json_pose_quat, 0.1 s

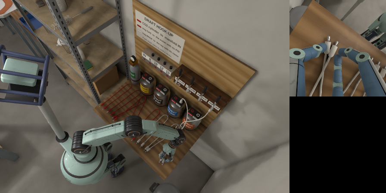R 290 -420 55, -54 3 -84, -4 100 6, 20, tips 0 -34 147, 8 5 147, -9 5 147. Base. Camera 4 -505 1444, 36 33 -87, 68 -74 0
{"arm": {"position": [0.290, -0.420, 0.055], "rotation": [0.281, 0.025, -0.959, -0.023], "gripper": 0.020, "thumb": [0.000, -0.034, 0.147], "index": [0.008, 0.005, 0.147], "middle": [-0.009, 0.005, 0.147]}, "base": [0.000, 0.000, 0.000]}

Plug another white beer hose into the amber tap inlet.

{"arm": {"position": [0.308, -0.400, 0.041], "rotation": [0.182, 0.019, -0.983, -0.021], "gripper": 0.019, "thumb": [0.000, -0.033, 0.146], "middle": [-0.008, 0.005, 0.147]}}
